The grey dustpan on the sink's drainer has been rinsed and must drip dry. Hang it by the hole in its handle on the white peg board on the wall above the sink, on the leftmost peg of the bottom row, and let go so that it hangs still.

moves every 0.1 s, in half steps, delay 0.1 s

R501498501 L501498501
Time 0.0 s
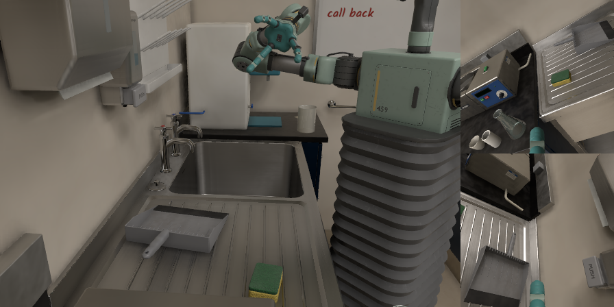C521 R526525505458529414410475536142t500418647i571541647m429541647e518540608 L632557430401507510510501600142t500582647i571459647m429459647e694621438

R501500501 L501500501
R503506503e499510499 L501506501e500510500
R503516503e499520499 L503518503e500520500
R503530503e499534499 L503530503e499532499
R501542501e499546499 L503542503e499546499
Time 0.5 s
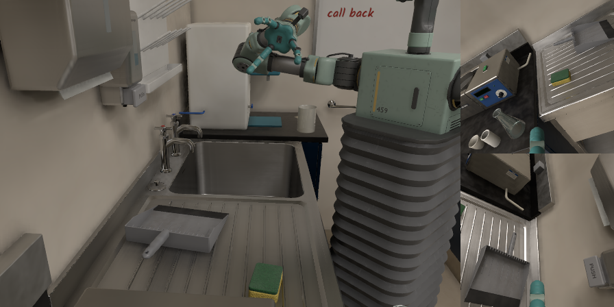C521 R526526505458529414410475536142t500418647i571541647m429541647e518541608 L632559430401507509510501600142t500582647i571459647m429459647e695622439

R501554501e499556499 L501552501e499554501
R501564501e500564503 L501564501e501564510
R501566501e500566503 L503566500e501566510
R503562503e500564500 L503562500e500564506
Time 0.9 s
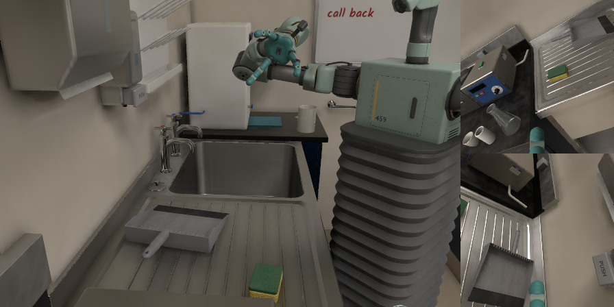C521 R526535505458529414410475536142t500418647i571541647m429541647e518549608 L631568430401507510510501600142t500582647i571459647m429459647e695630440

R503558503e499560499 L503558500e500560500
R504556502e499560499 L501556501e500558497
R503556500e499560499 L501558501e500560500
R503554500e499560499 L501556501e500558497
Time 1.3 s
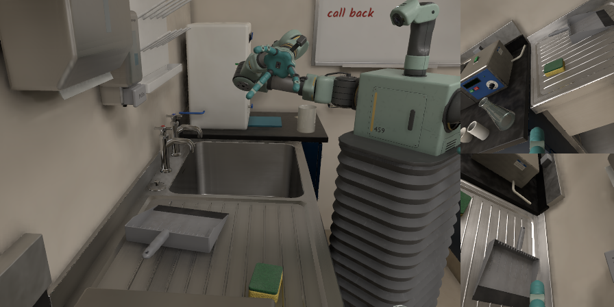C521 R526543505458529414410475536142t500418647i571541647m429541647e518558609 L632576430401507510510501600142t500582647i571459647m429459647e695639441

R501556501e499560499 L503558503e500560500
R501554501e499560499 L503556503e500558497
R501558501e499562499 L503558503e499560499
R503556503e499562499 L501556501e499558496
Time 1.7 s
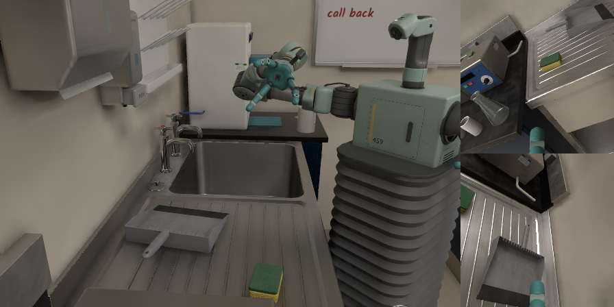C521 R526553505458529414410475536142t500418647i571541647m429541647e518567609 L632586430401507510510501600142t500582647i571459647m429459647e695648441

R503558503e499562499 L501558501e499560499
R503556503e499560499 L501556501e500558497
R501558501e499560499 L501556501e500560500
R501554501e499558499 L501554501e499558499
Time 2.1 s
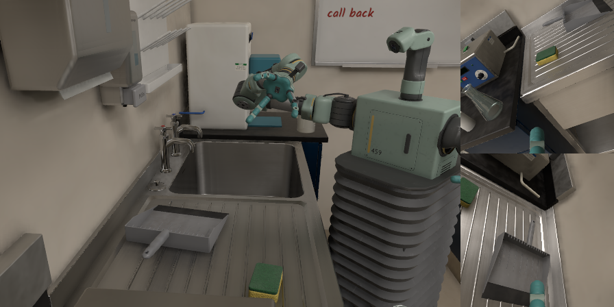C521 R526562505458529414410475536142t500418647i571541647m429541647e518576608 L632595430401507510510501600142t500582647i571459647m429459647e695658440

R501556501e499558499 L501556501e500558500
R501556501e499560499 L501556501e500558500
R503556500e499560499 L503556500e500558500
R501554501e499558499 L503554500e499558499
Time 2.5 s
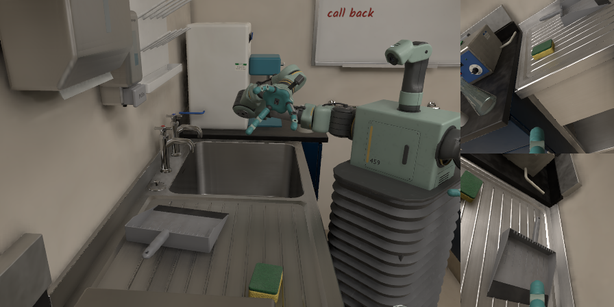C521 R526571505458529414410475536142t500418647i571541647m429541647e518585608 L631604430401507509510501600142t500582647i571459647m429459647e695666440

R503554500e499558499 L503556500e500558500
R501554501e499558499 L501554501e499558499
R503554503e499558499 L501556501e500558500
R503554503e500558500 L501554501e499558499
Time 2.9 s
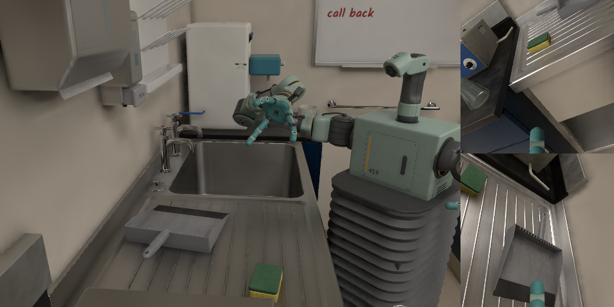C521 R526580505458529414410475536142t500418647i571541647m429541647e518593608 L632612430401507510510501600142t500582647i571459647m429459647e695675440

R503554503e499558499 L501554501e500556497
R501548501e499556496 L501548501e498552491
R501540501e497550494 L501540501e498546486
R501528501 L503528503e498534486
